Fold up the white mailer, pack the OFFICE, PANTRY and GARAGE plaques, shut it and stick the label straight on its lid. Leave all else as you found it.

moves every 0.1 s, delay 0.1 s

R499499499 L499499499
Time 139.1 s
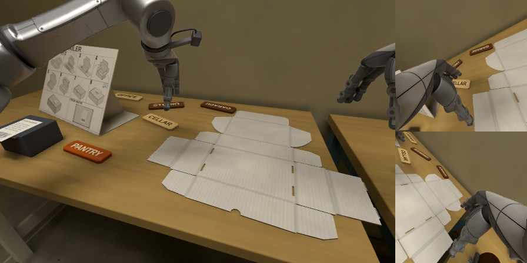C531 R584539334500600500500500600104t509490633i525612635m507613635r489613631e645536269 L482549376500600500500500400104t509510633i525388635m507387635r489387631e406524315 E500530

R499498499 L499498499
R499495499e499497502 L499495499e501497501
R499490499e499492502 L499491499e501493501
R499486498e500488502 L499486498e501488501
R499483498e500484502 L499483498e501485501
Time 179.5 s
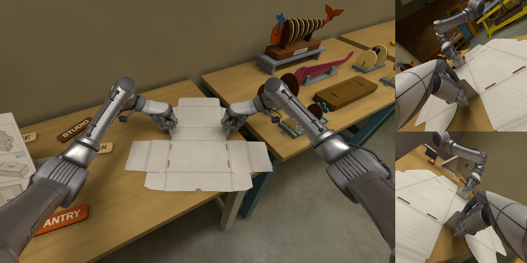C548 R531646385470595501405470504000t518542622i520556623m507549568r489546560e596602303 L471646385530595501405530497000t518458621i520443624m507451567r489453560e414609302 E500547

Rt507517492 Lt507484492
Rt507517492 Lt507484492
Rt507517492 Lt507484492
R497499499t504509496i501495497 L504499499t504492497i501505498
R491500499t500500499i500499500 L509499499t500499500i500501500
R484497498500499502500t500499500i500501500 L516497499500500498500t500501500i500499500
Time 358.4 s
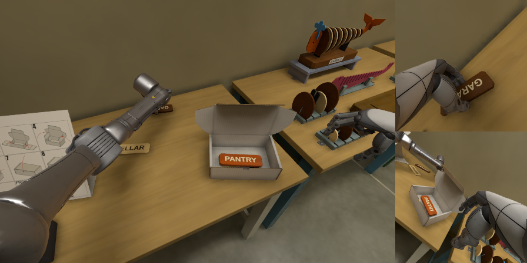C547 R598598329486597521449474582075t511505634i526597636m507596636r490543571e631614235 L449654435500600502519502402046t513483634i526421636m506421635r489456564e433598323 E508546

Lt502475495
L498499499t502475495r500499498
L498494499t502475495
L499481499t502475495r499499499
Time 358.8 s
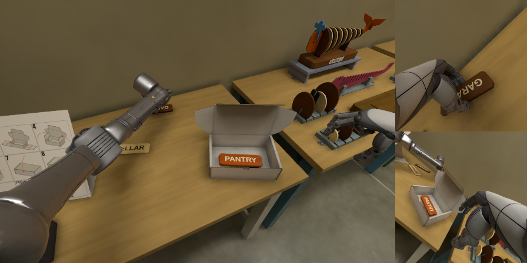C547 R598598329486597521449474582075t511505634i526597636m507596636r490543571e631614234 L449653435500600502519502402046t513483634i526421636m506420635r489455561e433598323 E508546

L499467498t502475495
L499456498t502475495
R499499498 L499454498t502475495r500499500
L500469499t502475495
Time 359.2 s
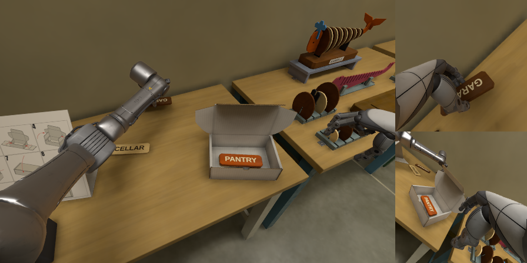C547 R598598328486597521449474582075t511505634i526597636m507596636r490543571e631614234 L449639435500600503519503402046t513483634i526421636m506420635r488454560e430597323 E508546

Lt502475495
Lt502475495
L499499499t502475495
L499497497t502475495
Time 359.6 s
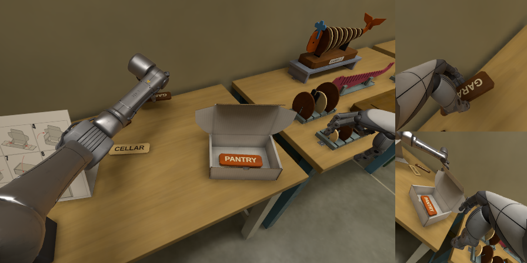C547 R598598329486597521449474582075t511505634i526597636m507596636r490543571e631614234 L449635435500600502519502402046t513483634i526421636m506420635r489453560e428595324 E508546

L497494488501503500500t502475495e487504495
L495490477502507500500t501475495
L492485464503512499500t501475495
L491480454503516498500t501475495
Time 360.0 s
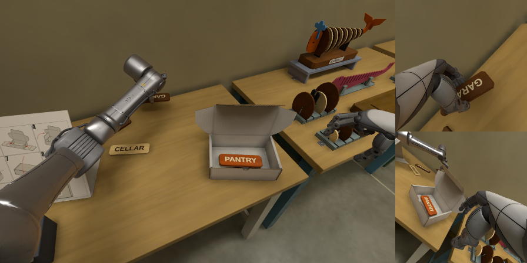C547 R598598328486597521449474582075t511505634i526597636m507596636r490543571e631614234 L448632429500600504512504401046t513483634i526421636m506420635r489453560e422598320 E508546

L490478450503518498500t501475495m500511497
L490478449503518498500t501475495
L491479450503518498500t501475495e456505469
L491479450503518498500t501475495
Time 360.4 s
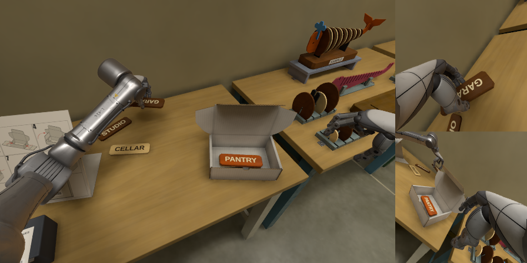C547 R598598329486597521449474582075t511505634i526597636m507596636r490543571e631614234 L444623408504599510487511401046t513483634i526421636m507420635r489453560e403606307 E508546

L491478450502518498500t501475495
L491478449502518498500t501475495
L491478449503518498500t501475495
L491478450503518498500t501475495
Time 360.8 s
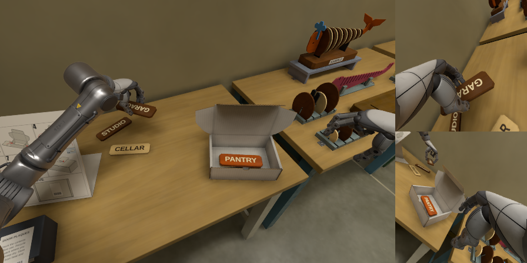C547 R598598329486597521449474582075t511505634i526597636m507596636r490543571e631614234 L441614388508599514463516409046t513483634i526421636m507420635r489453560e385606293 E508546

L491478450503518498500t501475495
L491478450503518498500t501475495
L491478450503518498500t501475495
L491479451502517498500t501475495
